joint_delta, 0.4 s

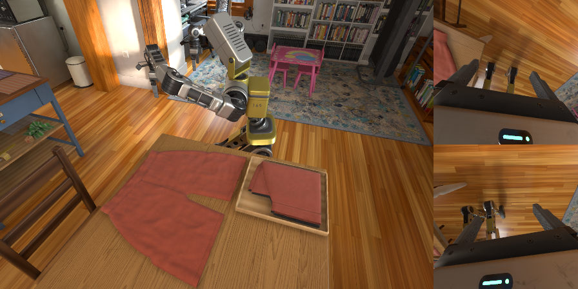R joints -3 122 22 115 126 -91 32, 328 -330 221, 0 0 -100, 0 -100 0, 110. L joints 119 13 -98 74 117 -97 60, 465 33 225, 0 0 -100, 0 -100 0, 110. Torso joints 235. Base. Camera 29 1155 840, 8 -75 -66, -99 -11 0

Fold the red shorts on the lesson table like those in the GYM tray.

R503497498501499498500500 L500498500499500499500500 B486499573
